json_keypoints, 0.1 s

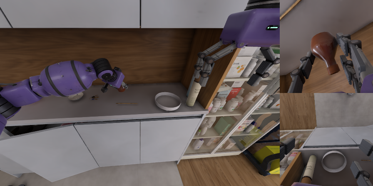R 502 -186 300, 0 0 -100, 0 100 0, 128. L 739 239 117, 70 0 -71, 18 97 18, 57. Camera 210 16 434, 81 15 -56, 18 -98 0
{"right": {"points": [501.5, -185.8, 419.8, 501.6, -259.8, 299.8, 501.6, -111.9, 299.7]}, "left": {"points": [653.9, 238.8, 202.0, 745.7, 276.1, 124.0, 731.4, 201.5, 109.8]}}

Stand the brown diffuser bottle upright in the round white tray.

{"right": {"points": [501.2, -186.3, 419.8, 501.4, -260.3, 299.8, 501.4, -112.3, 299.8]}, "left": {"points": [653.9, 190.9, 202.4, 747.2, 217.2, 123.9, 730.1, 152.8, 111.3]}}
